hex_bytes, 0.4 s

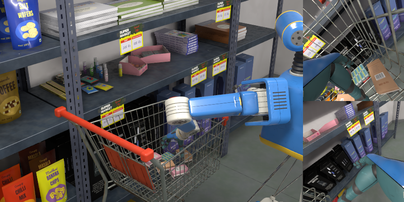R 326 970 1896, -86 50 -7, 10 31 94, 96, tips 15 -12 123, 21 106 124, 4 106 125. L 103 1110 1728, -4 100 3, 70 5 -71, 96, tips 15 12 123, 21 -106 124, 4 -106 125. Base. Camera 1728, 0 43 90, 100 1 0

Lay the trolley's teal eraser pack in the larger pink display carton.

8008008008008008000008008008008008008008008008007D076190C7C980B7FE000800800800800800800800800800800800800
